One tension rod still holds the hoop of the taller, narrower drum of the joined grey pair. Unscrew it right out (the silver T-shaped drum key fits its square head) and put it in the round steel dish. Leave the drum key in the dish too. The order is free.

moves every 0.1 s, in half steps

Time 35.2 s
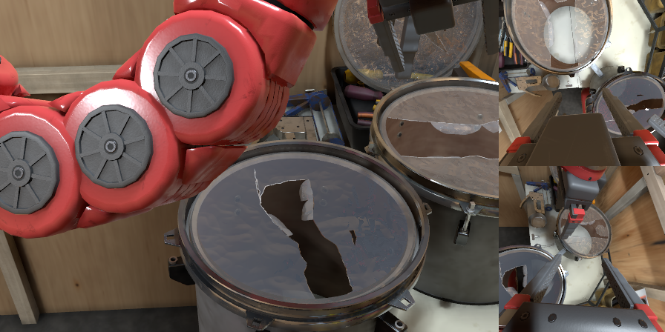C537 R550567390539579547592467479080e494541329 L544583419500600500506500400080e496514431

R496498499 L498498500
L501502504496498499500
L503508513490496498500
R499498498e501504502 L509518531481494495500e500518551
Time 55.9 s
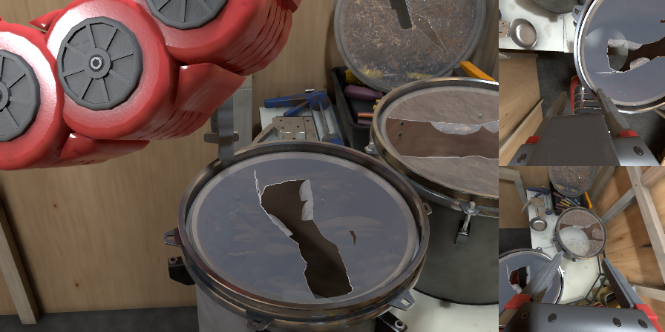C537 R550555390539579547592467479080e494529329 L491605403501600497510497401058e461545444

L498498500501636494500
L498498500501636494500
L496498499503636495500
L498498500503638495500
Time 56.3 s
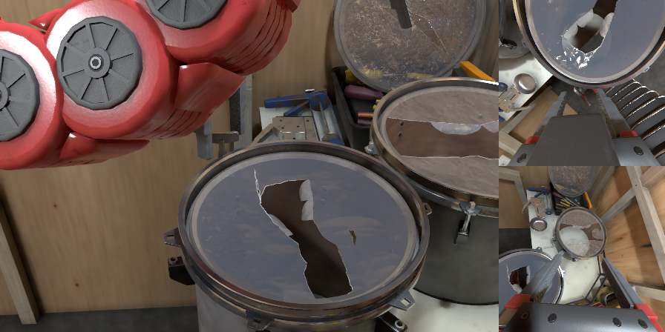C537 R550555390539579547592467479080e494529329 L491605404501600496444498417058e461544444

L498498500503638497500e502496499
L498498500503638497500
L499498498501636496500
L496498499501636494500
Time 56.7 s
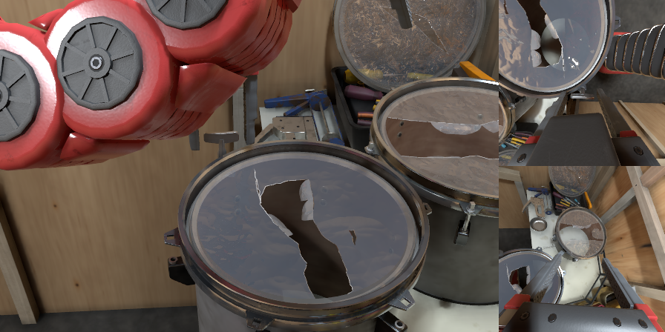C537 R550555390539579547592467479080e494529329 L491605403501600497400501492058e461544444

L498498500501636494500
L498498500501638494500
L498498500503638495500
L498498500503638495500e502494499
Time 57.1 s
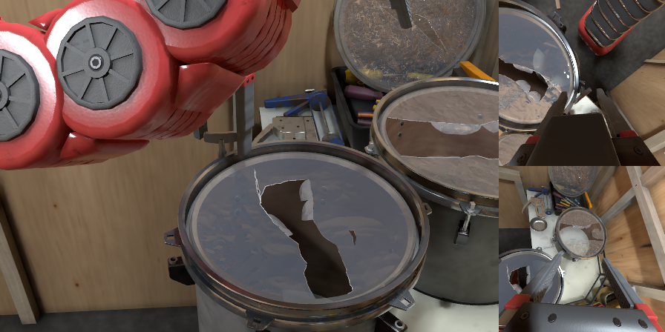C537 R550555390539579547592467479080e494529329 L491605404501600497424503565058e461545444

L498498500503636497500
L499496498501636496500
L496496499501614496500
L496498499501572496500
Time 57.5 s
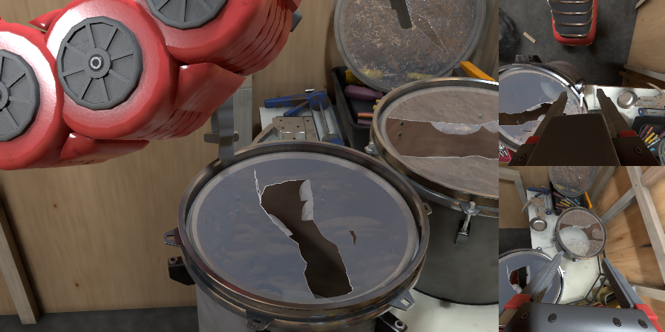C537 R550555390539579547592467479080e494529329 L491605403501600497487503599058e461544444

hold
L498498500500510500500
hold
hold
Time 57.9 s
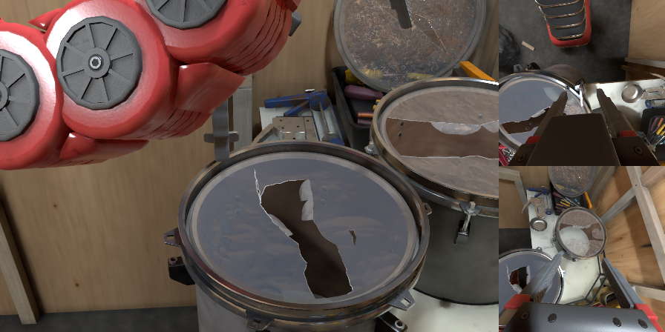C537 R550555390539579547592467479080e494529329 L491605404501600497495503600058e461544444

hold
L497498497
L497498497500500500460
L497498497500500500460
L498498500500498500460
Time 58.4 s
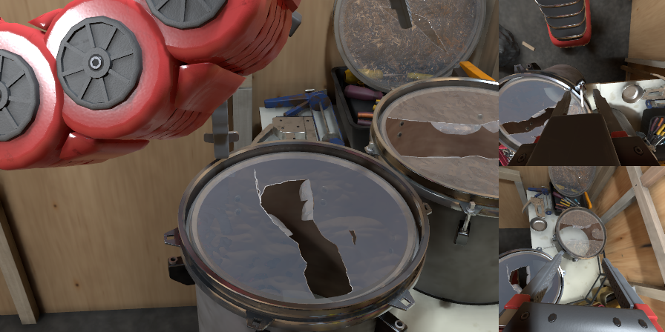C537 R550555390539579547592467479080e494529329 L491605403501600497495503600036e461544444

L498498500500498500466
hold
hold
L497498497500494500500
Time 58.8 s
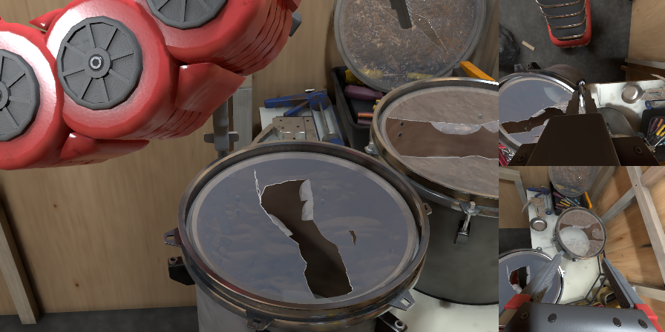C537 R550555390539579547592467479080e494529329 L491605403501600497494503600010e461544444

L496498499500458500500
L498498500500416502500
L498498500499384504500
L499498498499370504500
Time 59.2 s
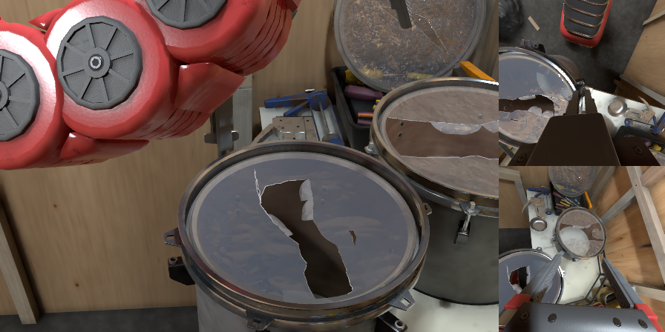C537 R550555390539579547592467479080e494529329 L491605404501600497458503591010e461545444

L499498498497366503500
L499498498497366503500
L499498498497364503500
L497498497499364504500
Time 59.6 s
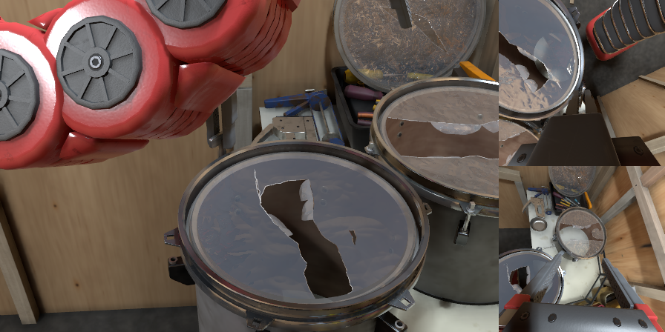C537 R550555390539579547592467479080e494529329 L491605403501600497403502526010e461545444

L497498497499364504500
L498498500497366503500
L498498500497366503500
L498498500497366505500
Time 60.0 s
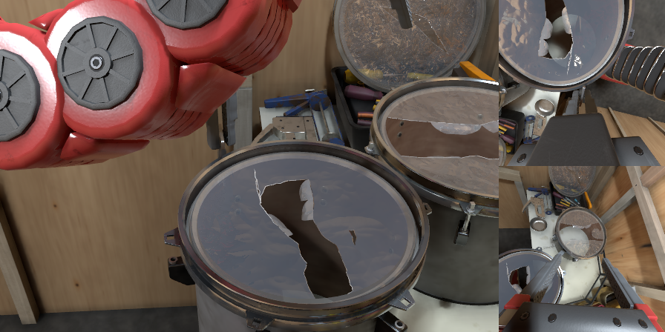C537 R550555390539579547592467479080e494529329 L491605403502600497413500451009e461545444

L498498500499364506500
L496498499499364506500
L497496497499364504500
L497496497497364503500
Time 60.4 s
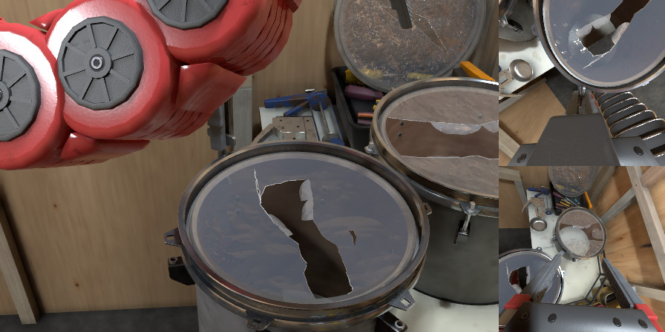C537 R550555390539579547592467479080e494529329 L491605403501600497473498404010e461545444

L497498497497366503500
L497498497497366503500
L497498497497366505500
L499498498497364505500
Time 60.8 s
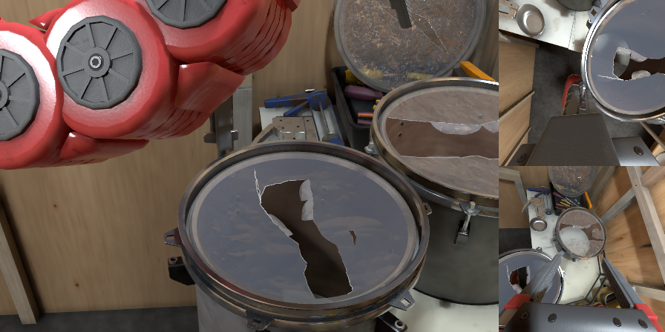C537 R550555390539579547592467479080e494529329 L491605403502600497540497408010e461545444

L499498498497364505500
L499498498499364504500
L499498498499364504500
L498498500497366503500
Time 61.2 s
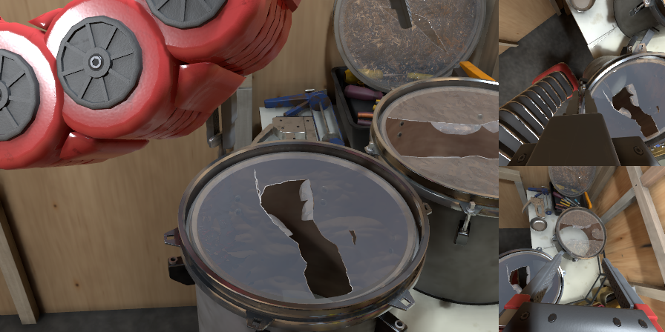C537 R550555390539579547592467479080e494529329 L491605403501600497593498463010e461545443

L498498500497366503500
L498498500497372503540
L498498500500408502540
L498498500500450502540
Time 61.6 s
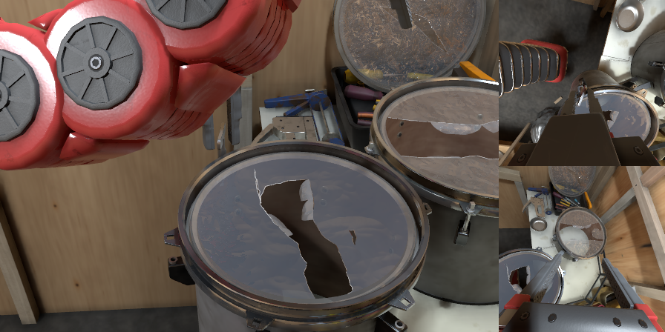C537 R550555390539579547592467479080e494529329 L491605403501600497594500533021e461545444

L498498500500480500531
hold
hold
L497496497500508500500
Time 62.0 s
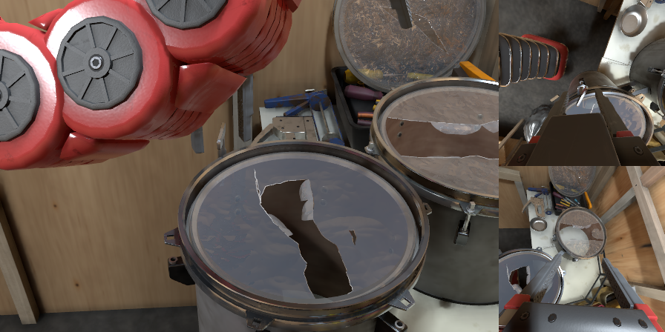C537 R550555390539579547592467479080e494529329 L491605403501600497591500541052e461545444

L497496497500548498500
L499498498501592496500e502492500
L498498500501624496500
L498498500501638496500
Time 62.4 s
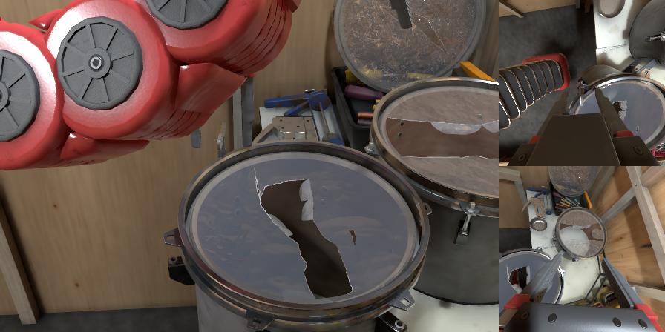C537 R550555390539579547592467479080e494529329 L491605403501600496600498492052e461544444

L496498499503644495500
L498498500503644495500
L498498500503644495500e502496499
L498498500501644496500
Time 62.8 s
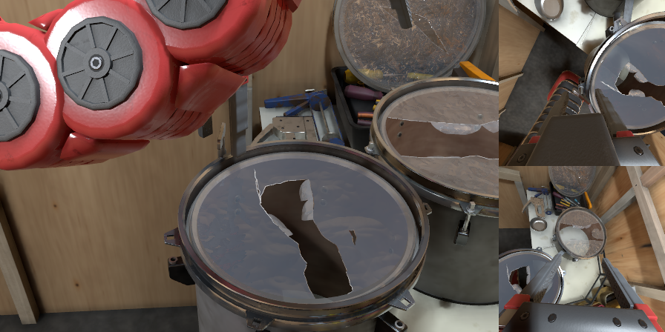C537 R550555390539579547592467479080e494529329 L491605403501600497561497421052e461544444

L498498500501644496500
L496498499501646496500
L496498499503646495500e500498498
L498498500503644495500
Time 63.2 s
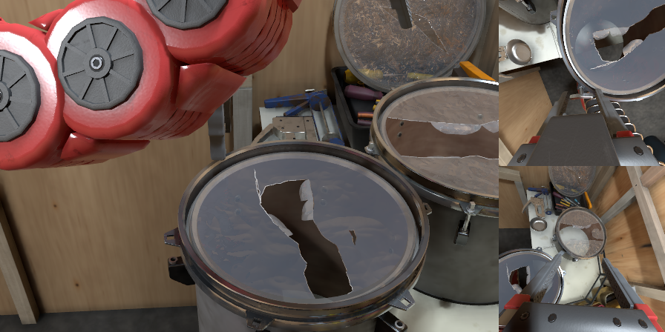C537 R550555390539579547592467479080e494529329 L491605403501600497481497402052e461544444

L498496500503644495500
L498498500501644494500
L498498500501644496500
L498498500501644496500e502496500
